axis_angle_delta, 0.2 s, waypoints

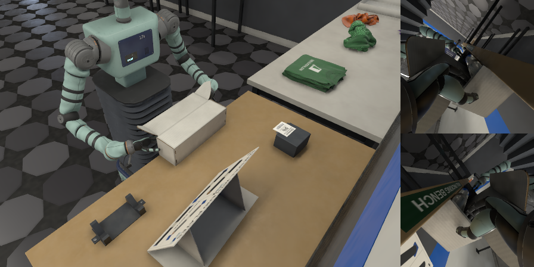R 423 -184 858, 92 37 9, -37 93 -4, 25, tips 13 21 104, 18 58 105, 4 58 105. L 411 172 858, 95 -31 10, 31 95 4, 24, tips 13 -21 105, 18 -58 105, 3 -58 105. Base. Camera 1113 -639 1705, -50 52 -69, 73 69 -1

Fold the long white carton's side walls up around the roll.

right position: 0.0 0.0 -1.7; rotation: 0.41 -0.78 -0.47 0.1; gripper: 1.8; thumb: 0.0 0.4 0.0; index: 0.0 -0.4 0.0; middle: 0.0 -0.4 0.0
left position: 0.0 0.0 -1.7; rotation: -0.82 -0.17 0.55 0.1; gripper: 1.5; thumb: 0.0 -0.5 0.0; index: 0.0 0.6 0.0; middle: 0.0 0.5 0.0
base: 0.0 0.0 0.0
